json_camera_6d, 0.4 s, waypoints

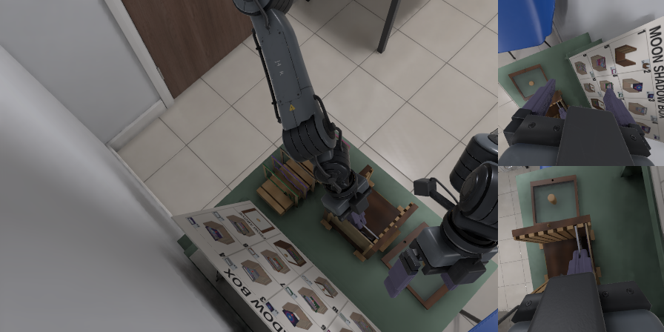R 247 124 931, 42 63 65, -73 66 -18, 2. L 271 182 642, -15 69 71, -97 4 -24, 94. Base. Camera 1039, -10 -36 -93
{"right": {"position": [0.247, 0.124, 0.931], "rotation": [0.544, 0.396, -0.740, -0.726, 0.664, -0.179], "gripper": 0.002}, "left": {"position": [0.271, 0.182, 0.642], "rotation": [0.194, 0.721, -0.666, -0.970, 0.039, -0.241], "gripper": 0.094}, "base": [0.000, 0.000, 0.000]}

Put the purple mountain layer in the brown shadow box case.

{"right": {"position": [0.248, 0.124, 0.931], "rotation": [0.544, 0.396, -0.739, -0.726, 0.664, -0.179], "gripper": 0.017}, "left": {"position": [0.271, 0.182, 0.642], "rotation": [0.194, 0.721, -0.666, -0.970, 0.039, -0.241], "gripper": 0.094}, "base": [0.000, 0.000, 0.000]}
